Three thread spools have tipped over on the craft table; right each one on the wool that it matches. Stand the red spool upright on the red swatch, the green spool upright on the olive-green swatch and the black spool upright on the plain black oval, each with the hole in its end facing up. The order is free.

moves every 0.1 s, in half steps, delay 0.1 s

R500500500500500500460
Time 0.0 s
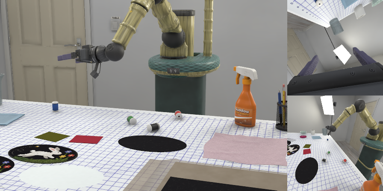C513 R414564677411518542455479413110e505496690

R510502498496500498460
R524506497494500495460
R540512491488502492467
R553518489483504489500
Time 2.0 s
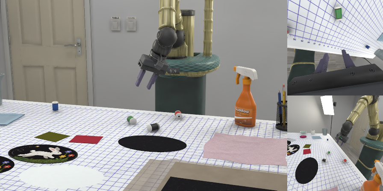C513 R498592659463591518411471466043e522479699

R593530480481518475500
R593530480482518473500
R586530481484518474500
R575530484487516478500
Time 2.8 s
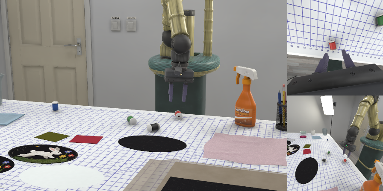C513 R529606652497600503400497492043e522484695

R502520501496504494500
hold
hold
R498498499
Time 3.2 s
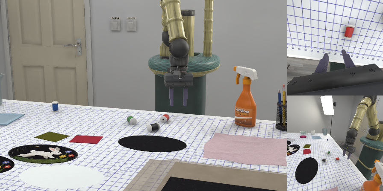C513 R529609652499600501400500494043e520485694

R488498489500508500500
R474496480500516500500
R462494469501522498500
R454492463501528498500
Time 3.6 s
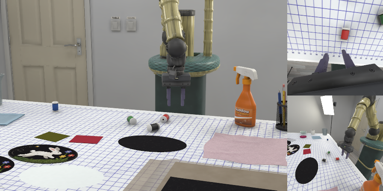C513 R526608649500600502400500501043e519486694

R452494462500530500500
R459498466498526499500
R473506478498520499500
R486514488500514500500
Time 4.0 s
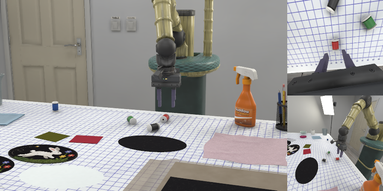C513 R516608641501600501403501524043e513490692

R496512496500508500500
hold
hold
hold
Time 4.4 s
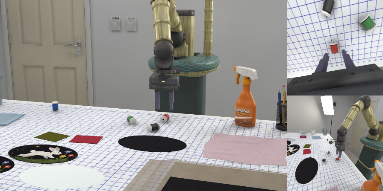C513 R515609640501600501404501527043e513491691

R500502500508500497500
R501506498516502495500
R500510496522504491500
R499512497525504490500
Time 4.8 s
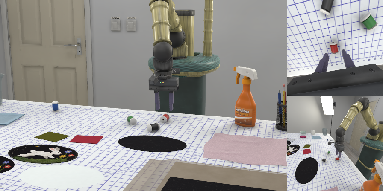C513 R515611640505599512404502529043e511496688

R497514496528504489500
R500514496532504489500
R500514496532504489500
R500512496530504490500
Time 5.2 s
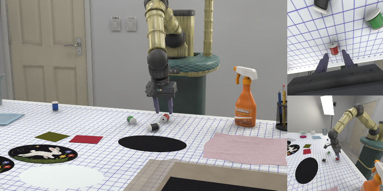C513 R515613639513594531405502532043e508506683

R499512497527504491500
R501514498524502492500
R502518501516502495500
R504518506508502497500
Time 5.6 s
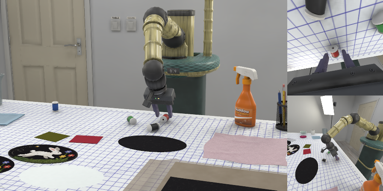C513 R515617638520585549406502535043e507525676

R503514508504500500500
R503510508
R503506504500500500500
hold
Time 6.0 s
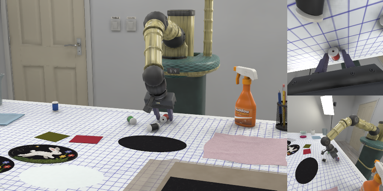C513 R516619640520584551406501535043e508527675

hold
R498498499500500500469
hold
hold
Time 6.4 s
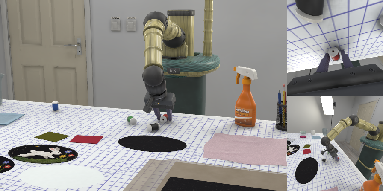C513 R516619640520584551406501535016e508527675

hold
R502500501500500500494
R502500501500500500494
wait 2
R500484500498500499506
R498468499494500499500
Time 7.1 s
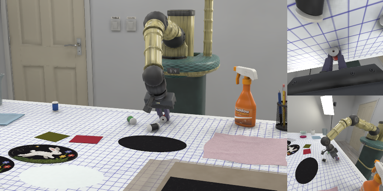C513 R516619640520584551406501535015e508526676

R488462492486498497500e482456518
R475464483479496498500e473454522
R459470470472494497500
R447478462468492497500
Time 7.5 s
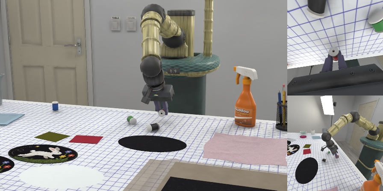C513 R512611637520589540406507532016e502516680

R443486458465492498500
R440490454462492499500
R440492454462492499500
R440492454462492499500
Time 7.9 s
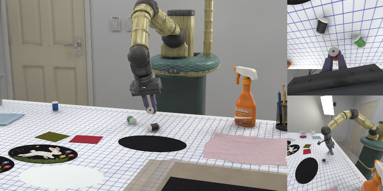C513 R499609627520597516404516523016e494511685

R440494454464492500500
R440494454463492502500
R440494454463494502500
R439494456463494502500
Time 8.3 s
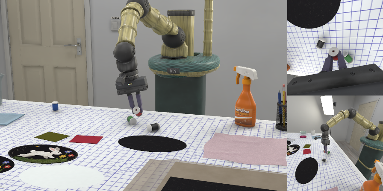C513 R486607617519598490403521512016e485511690

R439496456462492503500
R440498454462492503500
R440498454464492504500
R440498454464494504500
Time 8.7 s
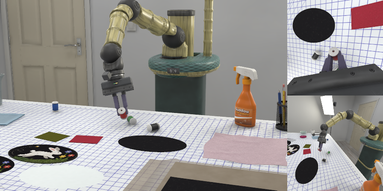C513 R472607607519592465402520500016e475516695

R440498454463494506500
R440500454463494506500
R440502454463494506500
R440502454462494508500
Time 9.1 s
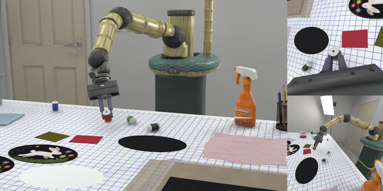C513 R461607598518582445402515491016e467524698

R443504458464496509500
R447508462467496508500
R459514470472496506500
R471522478477498506500
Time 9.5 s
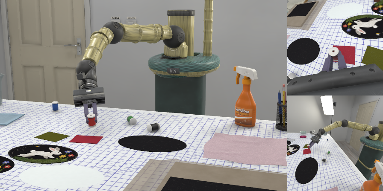C513 R448608588516566426401506484016e460541702

R486524488482500504500
R497522496487500503500
R500512500493500501500
hold
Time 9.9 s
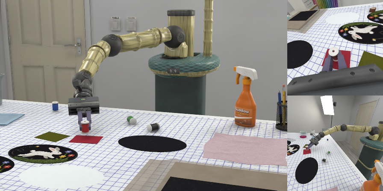C513 R444613585515555418402500483016e457554704

hold
hold
hold
R500508500
R500516500
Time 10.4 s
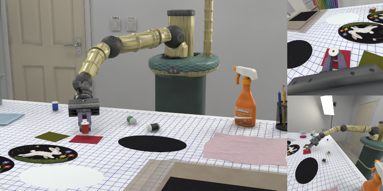C513 R444614585515555418402500483016e458555704

R502516501
R502512501
R499506502
R500504500499500502527
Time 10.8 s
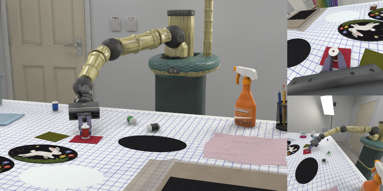C513 R444617585515555418402500483016e458557704

hold
hold
hold
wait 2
R499488511
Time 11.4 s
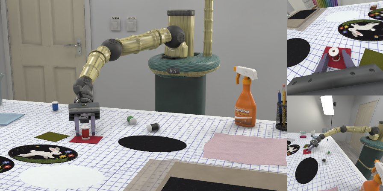C513 R444617585514554417402500483043e458558704

R497476523
R498464535504498502500
R504460545508496502500
R523464556512496504500
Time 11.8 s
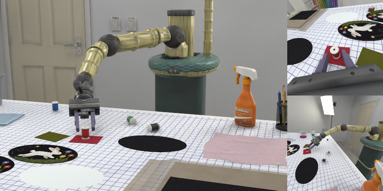C513 R444613590514555418402499482043e454551708

R544476567515496505500
R561484574517496506500
R569488575517496506500
R573492577519496507500
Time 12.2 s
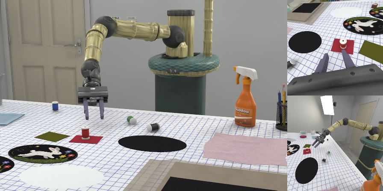C513 R454607606514565425402497479043e452524717

R571492576519494507500
R570490574519494507500
R569492571518494505500
R564494564516494504500
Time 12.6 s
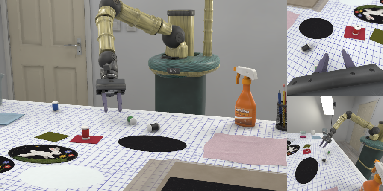C513 R470605623512575435403495476043e461504717

R553496554513496505500
R545506540512496504500
R534518526510496503500
R520524510508498502500
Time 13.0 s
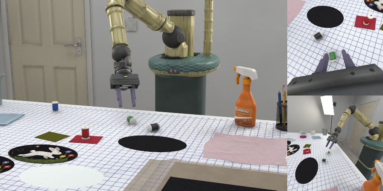C513 R481605634512581443404494472043e469496715

R506524496505498503500
R503514495
hold
hold
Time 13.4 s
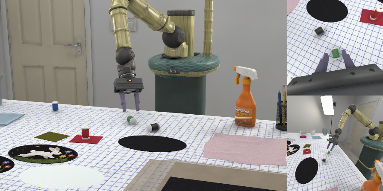C513 R482610634511583446405494471043e470497712

hold
R500500500
R500506500506500501500
R501516498514498503500
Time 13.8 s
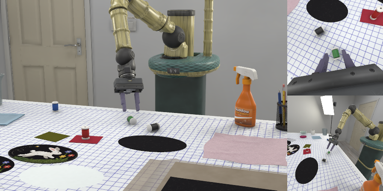C513 R482610634511584447405494471043e471497711

R502524496520496505500
R500530496523496507500
R500530496521496506500
R501526494516498504500
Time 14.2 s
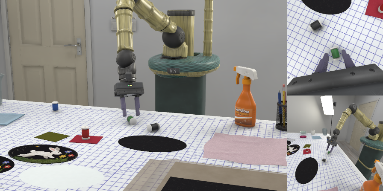C513 R482616633509592461406495467043e480499701

R500522496508498502500
R500516496
R502510496
R501504498
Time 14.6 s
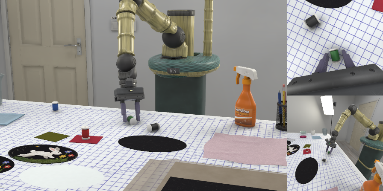C513 R482620632509593465406496466043e481502698

hold
hold
R500498500500500500469
hold
hold
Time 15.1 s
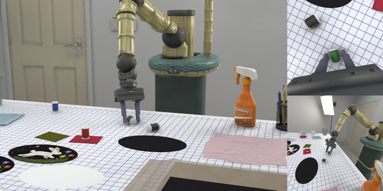C513 R483620632509593465406496466026e481502698

hold
R500500500500500500494
hold
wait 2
R500484500499498502506
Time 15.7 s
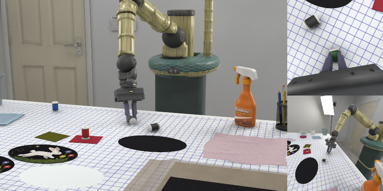C513 R482620632509593465406496466015e482502698

R500468500497496505500
R495464497496490512500
R486468493495482518500
R474474485493478523500
